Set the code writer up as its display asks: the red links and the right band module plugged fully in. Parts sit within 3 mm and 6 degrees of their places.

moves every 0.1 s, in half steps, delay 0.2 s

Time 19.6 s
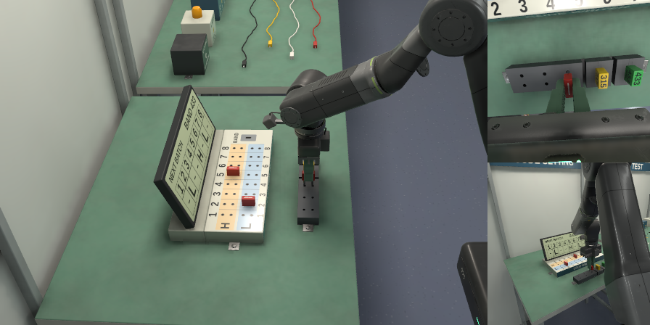C539 R520724506500600500510500599011e574605460

R432484555
R427494560
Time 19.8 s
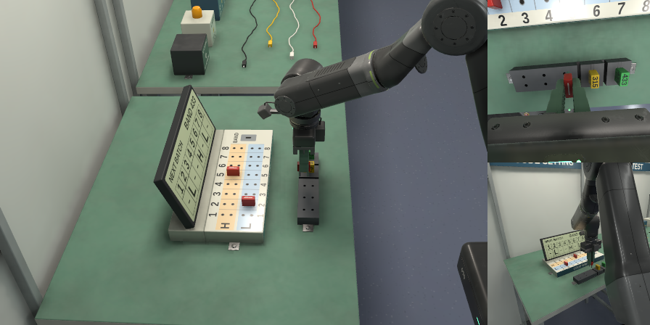C539 R515718511500600500510500599011e572607462

R425498561
R429504559
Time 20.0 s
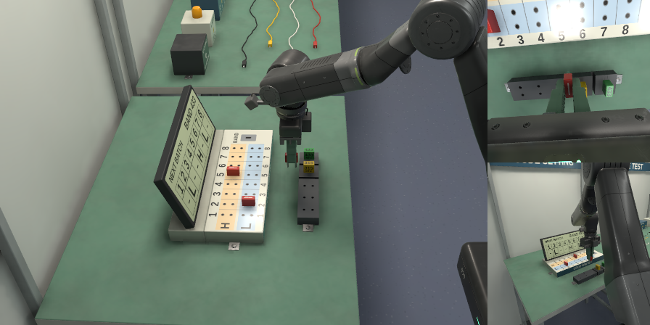C539 R509717515500600500510500599011e569610464

R435508553
R453516540
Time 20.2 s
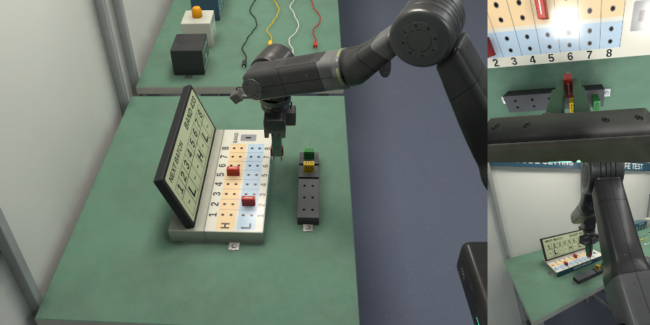C539 R499717524500600500510500599011e560618471

R470518524
R485512510
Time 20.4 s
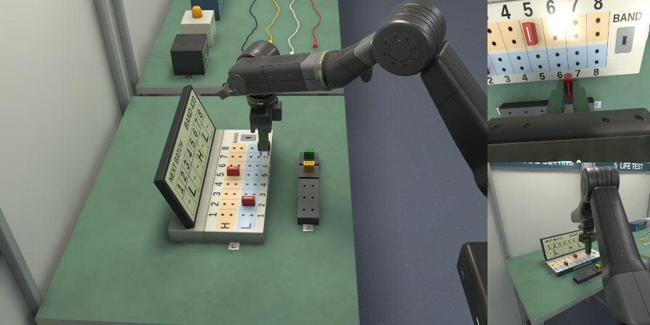C539 R494718528500600500510500599011e558622473

R496502502
hold
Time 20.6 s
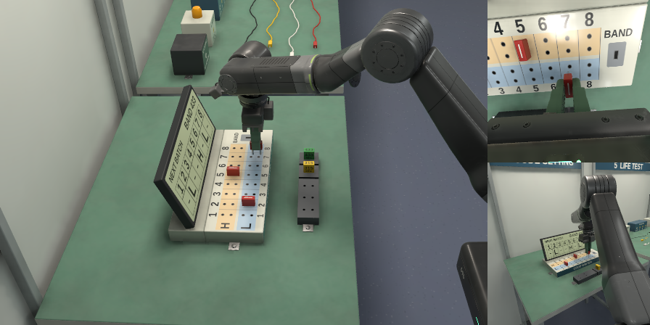C539 R490721532500600500510500599011e554627475

hold
R501502497
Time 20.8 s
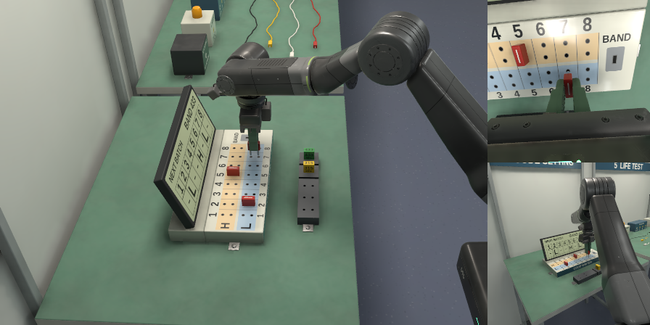C539 R490721532500600500510500599011e554627475

R501508497
R504518498
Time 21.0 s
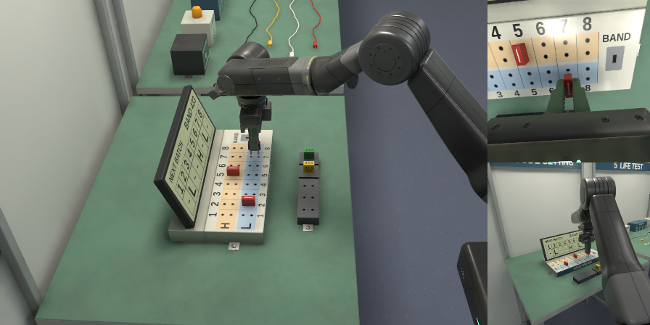C539 R490721532500600500510500599011e554627475

R504524498
R502530499
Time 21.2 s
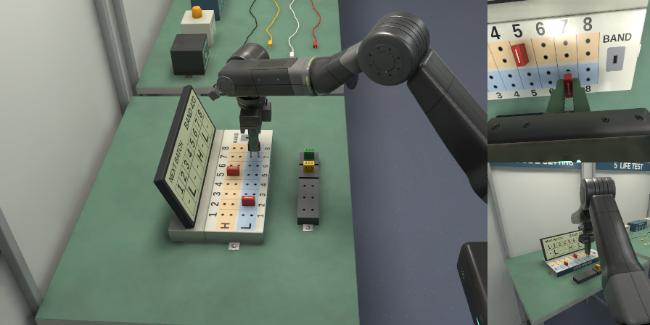C539 R490722532500600500510500599011e554627475

R504534498
R504536498
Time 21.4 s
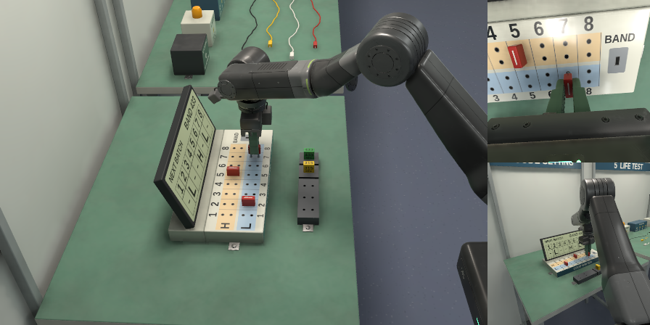C539 R490725532500600500510500599011e553628476

R504538498
R504532498
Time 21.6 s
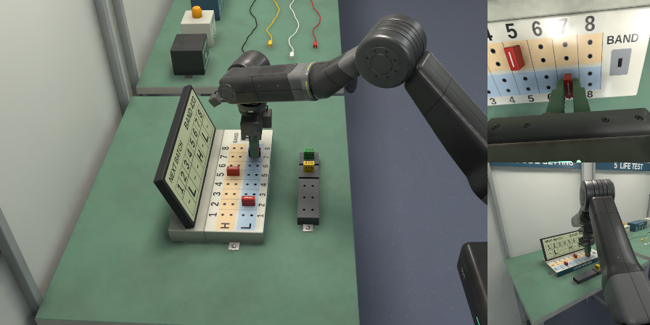C539 R490726532499600500510500599011e553628476

R504528498
R504514498
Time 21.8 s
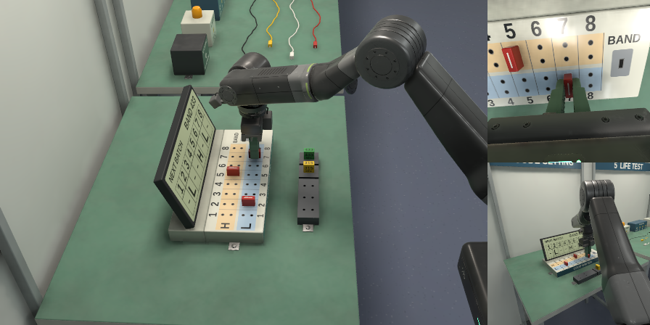C539 R490727532499600500510500599011e552629476

R502498499
R502496499
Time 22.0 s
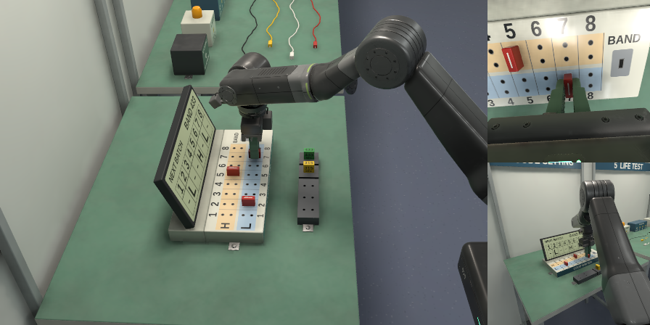C539 R490727532499600500510500599011e553629476

hold
hold
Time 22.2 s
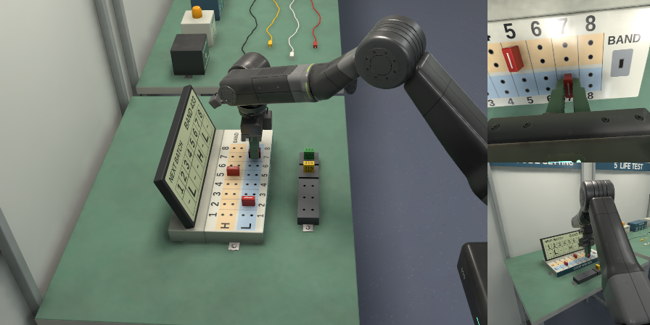C539 R490727532500600500510500599011e553629476

R502494499502500499517
hold
hold
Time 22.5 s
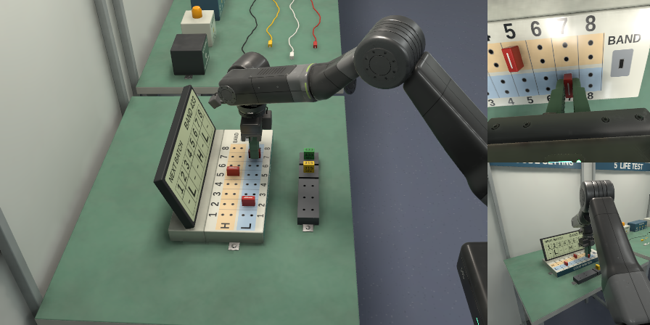C539 R490727532500600500510500599011e553629476

R504494498500500500500
hold
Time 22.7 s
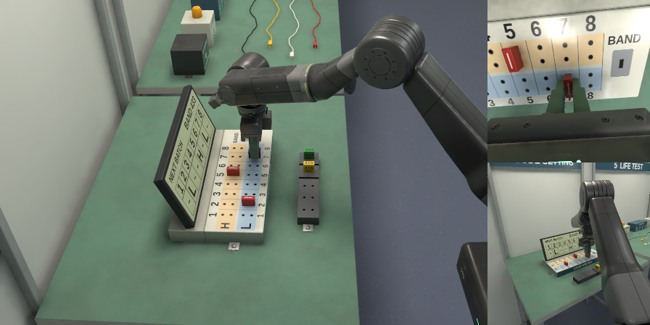C539 R490727532500600500510500599011e553629476

R501500497
hold
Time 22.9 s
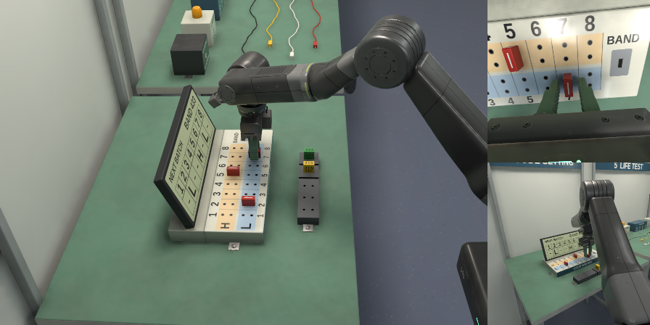C539 R490727532500600500510500599028e553629476

hold
hold
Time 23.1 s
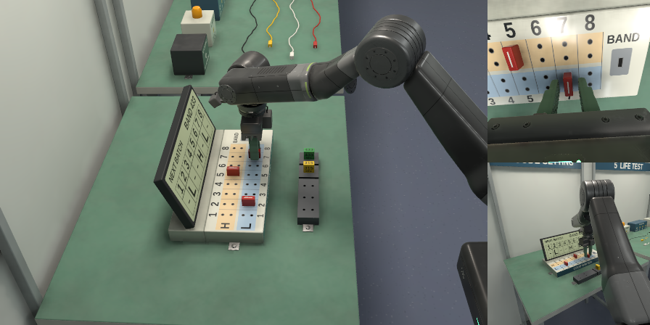C539 R490727532500600500510500599028e553629476

R502480499
R506462499
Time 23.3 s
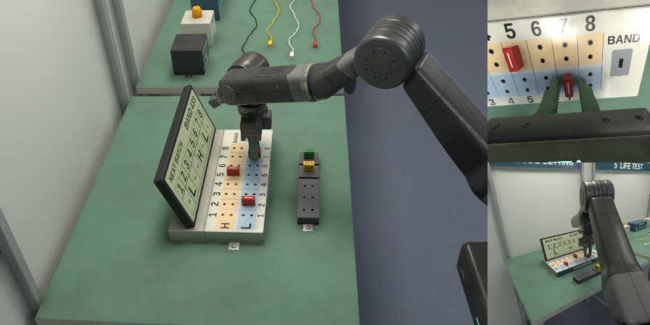C539 R490727532500600500510500599028e553629476

R532452497
R563456497
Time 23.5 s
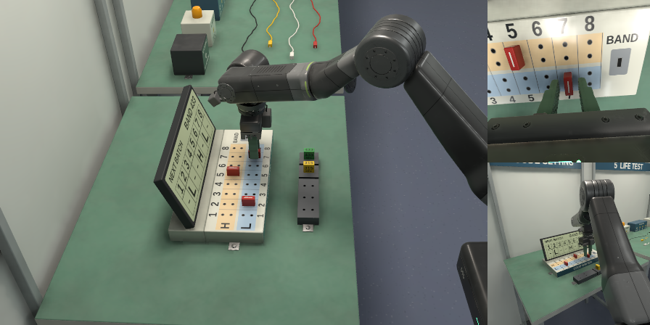C539 R490723532500600500510500599028e554627475

R589468499
R603486499
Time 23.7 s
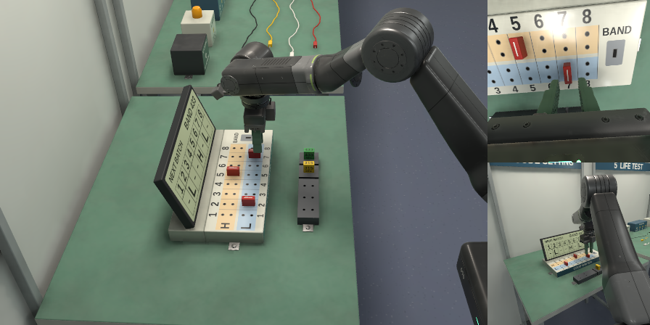C539 R496719532500600500510500599028e559622474

R605500498
R600510498
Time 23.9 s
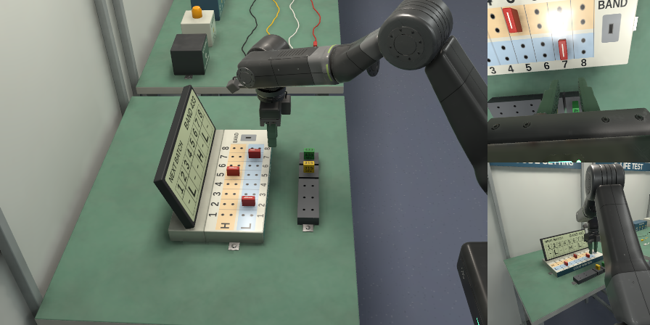C539 R507717532500600500510500599028e565616473

R575522498
R548528498
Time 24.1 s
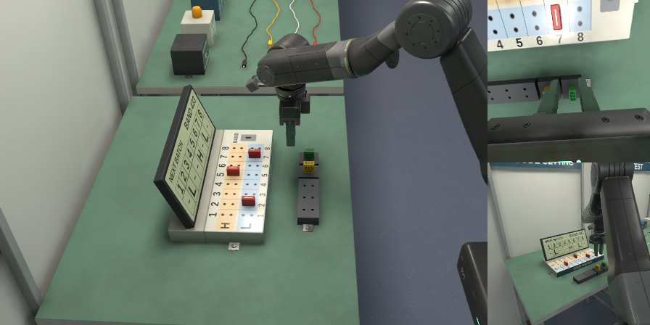C539 R517718532500600500510500599028e571612473

R521520498
R508506498
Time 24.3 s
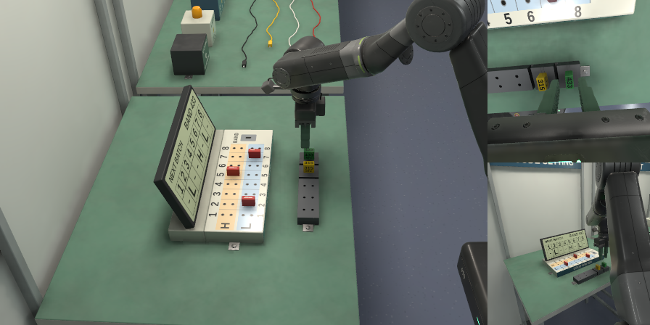C539 R523721532500600500510500599028e573611473

hold
hold
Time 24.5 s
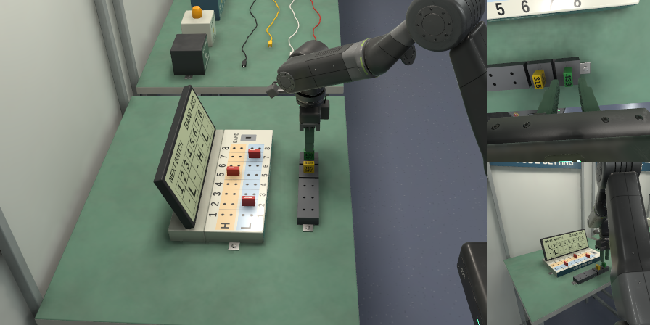C539 R524722532500600500510500599028e573611473

R501512497
R501528497
R501534497
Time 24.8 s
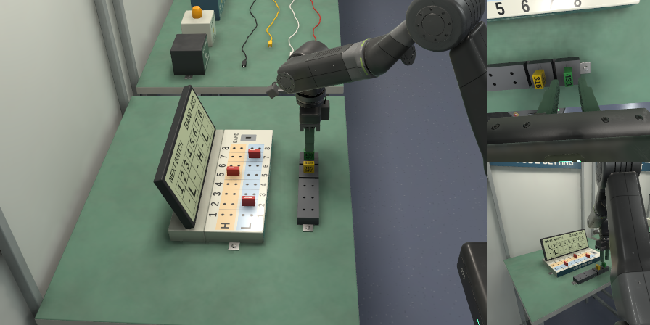C539 R524722532500600500510500599028e573611474

R501528497500500500472
R501518497
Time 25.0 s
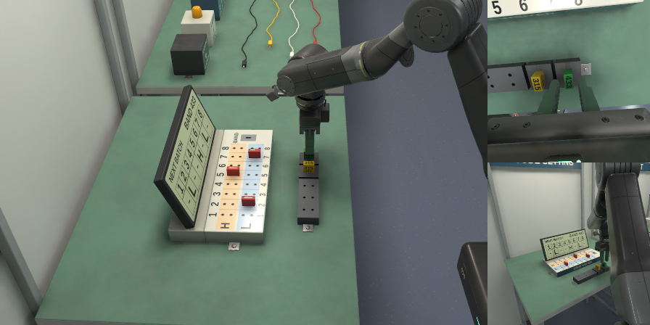C539 R523726531500600500510500599028e571613475

R502508499
hold
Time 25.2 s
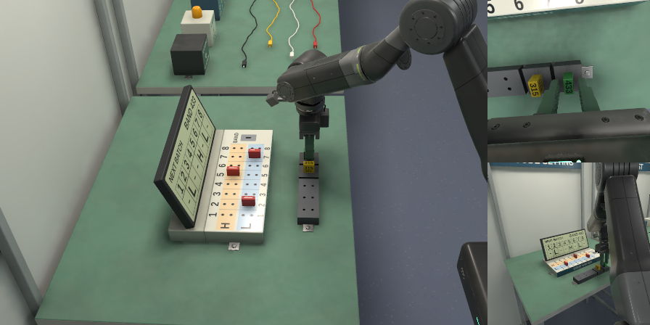C539 R523729531500600500510500599028e570613475

hold
hold
